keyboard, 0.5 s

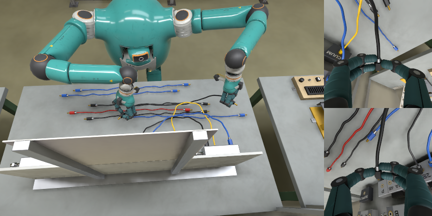R -155 802 353, -19 94 -28, 81 -1 -59, 8, tips 0 -14 129, 12 9 130, -12 14 131. L 337 742 399, 23 94 -24, 67 3 74, 9, tips 0 15 130, 12 -9 130, -12 -13 132. Base. Camera 931, 3 90 44, 100 -3 0

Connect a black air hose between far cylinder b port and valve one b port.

R> a1 r24 s17 q11 x8 L> a95 r49 s8 e11 x9 thumb 0 -1 -1 index 0 1 0 middle 0 1 -1
